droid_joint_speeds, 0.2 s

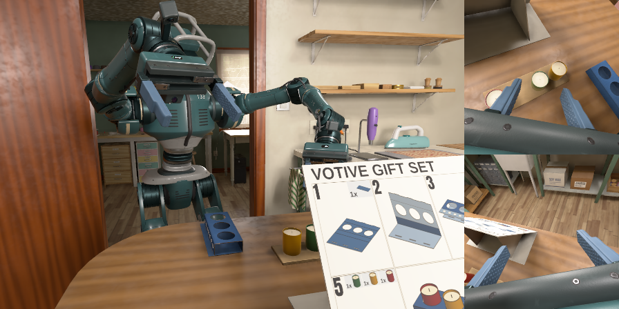R joints 97 14 -67 33 -111 59 6, 784 -176 347, 75 18 -64, 23 -97 0, 110. L joints 106 35 -129 69 -33 35 -49, 657 181 150, 42 -52 -74, -79 -61 -1, 64. Torso joints 406. Base. Camera 1173 -317 362, -88 43 -18, 44 90 -1

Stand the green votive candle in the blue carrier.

[0.00, 0.04, -0.01, 0.09, -0.02, 0.02, 0.05, 0.00, 0.02, 0.03, -0.01, 0.05, -0.01, -0.02, 0.01, 0.42, 0.000, 0.000, 0.000, 0.00]
